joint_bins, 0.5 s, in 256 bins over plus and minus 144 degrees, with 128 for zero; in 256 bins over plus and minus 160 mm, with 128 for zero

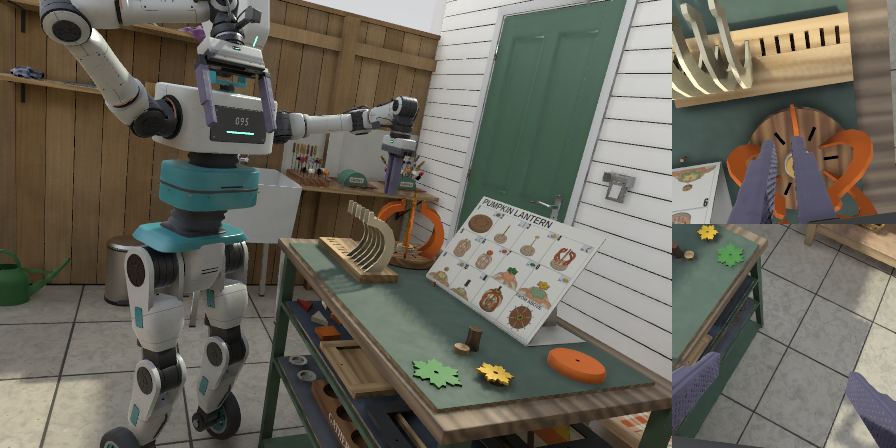R joints 153 51 -112 113 107 -90 66, 441 -252 401, 49 -9 -87, -17 -99 0, 128. L joints 115 65 -98 97 102 -102 -87, 445 371 238, 1 0 -100, -87 50 0, 16. Torso joints 402. Base. Camera 1191 -903 459, -57 78 -24, 77 61 16

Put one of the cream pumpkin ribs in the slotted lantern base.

128 128 128 128 128 128 128 255 127 119 127 137 131 134 145 32 129 128 128 128
